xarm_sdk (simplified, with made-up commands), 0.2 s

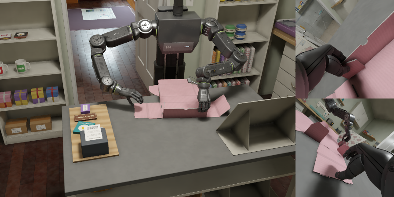R 458 -298 48, 20 49 -85, 31 79 52, 50, tips 13 8 105, 18 71 105, 3 71 105, -10 71 102, -23 73 92. L 585 32 59, 0 1 -100, -99 17 0, 4, tips 12 -30 104, 17 -47 105, 3 -46 104, -11 -46 102, -23 -47 91. Base. Camera 1923 -443 975, -85 12 -52, 13 99 1
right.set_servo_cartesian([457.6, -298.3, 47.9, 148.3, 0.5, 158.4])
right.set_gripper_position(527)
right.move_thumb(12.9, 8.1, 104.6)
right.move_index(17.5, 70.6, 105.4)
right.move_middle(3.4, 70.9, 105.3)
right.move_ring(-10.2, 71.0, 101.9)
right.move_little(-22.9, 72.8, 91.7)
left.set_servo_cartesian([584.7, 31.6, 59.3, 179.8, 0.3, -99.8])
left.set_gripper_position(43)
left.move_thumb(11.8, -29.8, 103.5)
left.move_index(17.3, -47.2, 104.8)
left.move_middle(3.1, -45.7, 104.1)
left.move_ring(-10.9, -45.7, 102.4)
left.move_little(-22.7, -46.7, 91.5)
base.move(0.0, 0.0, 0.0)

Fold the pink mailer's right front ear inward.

right.set_servo_cartesian([465.8, -316.9, 43.8, 141.7, 0.2, 156.3])
right.set_gripper_position(528)
right.move_thumb(13.0, 8.1, 104.6)
right.move_index(17.5, 70.8, 105.4)
right.move_little(-22.8, 73.1, 91.9)
left.set_servo_cartesian([585.0, 30.8, 72.5, 179.8, 0.3, -99.7])
left.set_gripper_position(0)
left.move_thumb(12.6, -39.8, 100.4)
left.move_index(16.9, -42.3, 102.7)
left.move_middle(4.2, -39.6, 101.0)
left.move_ring(-10.3, -44.8, 101.3)
left.move_little(-23.2, -45.6, 91.0)
